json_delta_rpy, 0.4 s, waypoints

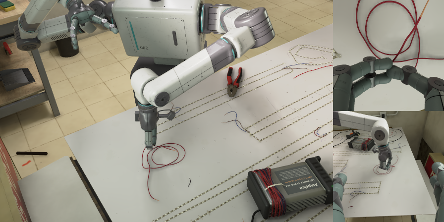R 437 -134 329, 66 65 -37, 71 -71 0, 126, tips 0 -75 146, 12 74 147, -12 74 147. L 644 91 53, 8 -3 -100, 97 22 8, 0, tips 0 6 130, 12 -3 131, -12 -3 131. Camera 1434 401 875, -74 -23 -63, -24 97 -7

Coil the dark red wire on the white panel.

{"right": {"position": {"x": 0.0, "y": 0.6, "z": 0.0}, "rotation": {"roll": -0.2, "pitch": 0.1, "yaw": 0.0}}, "left": {"position": {"x": 3.6, "y": 10.5, "z": -1.7}, "rotation": {"roll": 1.7, "pitch": 0.1, "yaw": -18.0}, "thumb": {"thumb_x": 0.0, "thumb_y": -4.0, "thumb_z": -2.5}, "index": {"index_x": 0.0, "index_y": 3.7, "index_z": -2.7}, "middle": {"middle_x": 0.0, "middle_y": 3.4, "middle_z": -2.6}}}
